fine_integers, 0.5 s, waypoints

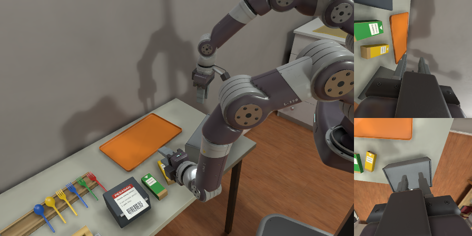R 554 -34 224, 8 0 -100, 0 -100 0, 30. L 556 270 175, 86 -43 -27, 24 -12 96, 33. Base. Camera 205 763 796, 40 -68 -61, -88 -48 -5
55396,-3442,22369,-31346,45,-1187,2998,55634,26966,17461,16278,10058,7625,3262,0,0,0

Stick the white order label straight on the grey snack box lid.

55227,-3096,22435,-31375,42,-1208,2998,55561,27387,17440,16245,10058,7616,3262,-2593,9723,434
